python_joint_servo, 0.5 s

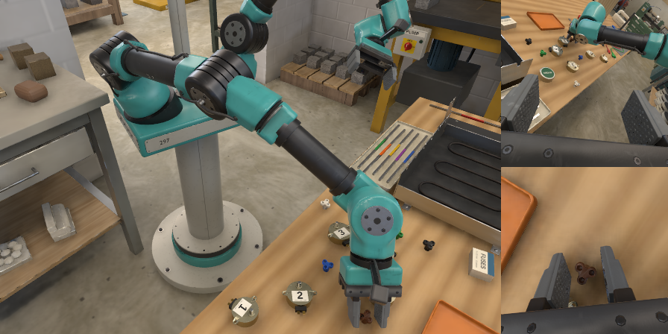R joints -15 78 49 -58 50 -100, 906 -64 827, 43 -27 -86, -53 -85 0, 36. L joints 26 16 123 93 55 53, 510 293 1043, 73 -66 -20, -56 -73 39, 94. Camera 1074 -411 1444, -66 40 -64, 52 85 0
right.servo_j([-0.263, 1.366, 0.847, -1.007, 0.867, -1.744])
right.gripper.move(0.036)
left.servo_j([0.458, 0.287, 2.142, 1.624, 0.955, 0.918])
left.gripper.move(0.094)

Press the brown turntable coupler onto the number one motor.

right.servo_j([-0.264, 1.369, 0.840, -1.005, 0.874, -1.740])
right.gripper.move(0.000)
